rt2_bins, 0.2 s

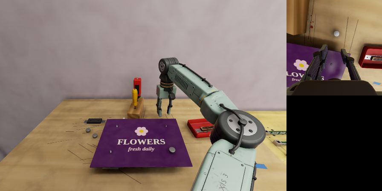R 819 -120 105, -1 1 -100, 18 -98 -1, 40. Base. Camera 247 -1 514, 88 -1 -48, -1 -100 0

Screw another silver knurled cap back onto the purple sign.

0 152 128 118 129 128 151 170 128 128 128
